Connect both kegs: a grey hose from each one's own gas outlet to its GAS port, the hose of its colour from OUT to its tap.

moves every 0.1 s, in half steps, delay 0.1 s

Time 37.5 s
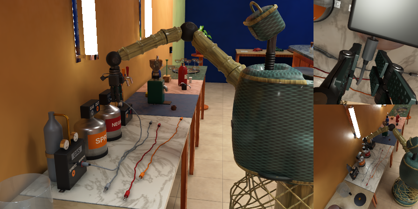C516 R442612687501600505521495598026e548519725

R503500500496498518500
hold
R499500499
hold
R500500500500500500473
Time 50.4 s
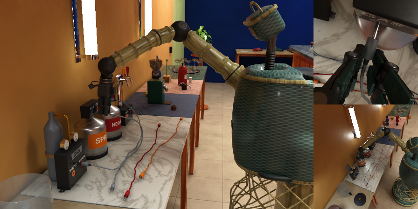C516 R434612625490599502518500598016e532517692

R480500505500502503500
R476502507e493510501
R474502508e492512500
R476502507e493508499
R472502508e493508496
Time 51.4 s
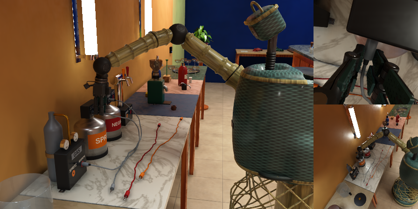C516 R428612626489599502519500598016e529520691

hold
hold
hold
hold
R489500506500500503500
R499500501500500500500
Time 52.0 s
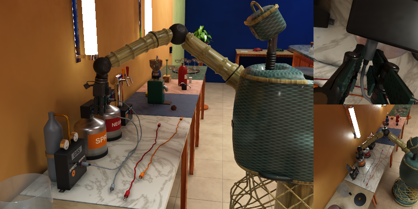C516 R428612626489599502519500598016e529521691

R500500500
R500500500501500499514
hold
hold
hold
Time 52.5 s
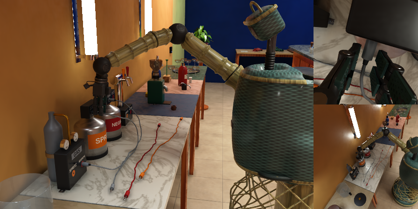C516 R428612626490599502519500598031e529520691

R504496499500498500500
R511484497500494500500
R520470495500490500500
R526458486500482500500
R527454473500474500500e514488511
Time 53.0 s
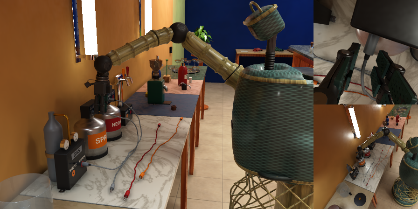C516 R431609625490599502515500599030e531518692

R526468449500468500500e504496499
R525486431500464500500e493502482
R525502420500464500500e488506473
R523512418500464500505e483512472
R522520422500464500500e481516472
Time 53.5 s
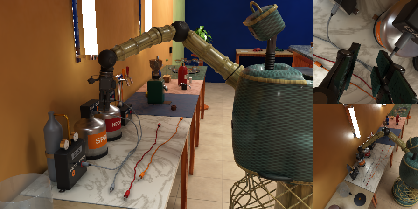C516 R438603608490599498481500598030e530517688

R523526424500462500508e481518472
R525530425500462500500e479520470
R523532427500464500505e478524471
R522536428499464499500
R522540431499464499504
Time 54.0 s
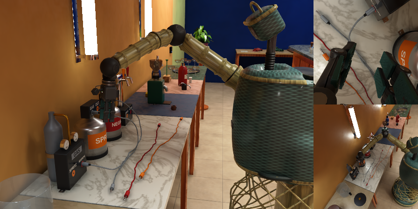C516 R444609589491599495451499587046e526522681

R522544434499464501500
R523546435499464501500e475534471
R522552439500464500500e472542471
R516556442500464500500e473544470
R515562446500464500500
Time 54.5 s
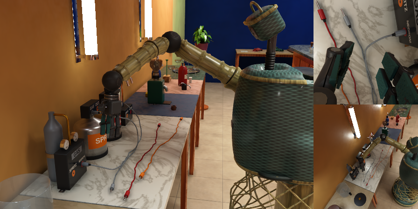C516 R450624570494599492421500562050e517533670

R516564451499464501500
R515568458499464501500
R510572465500464500500e475558480
R506578472500464500500e473564484
R503578480500464500500e477560491
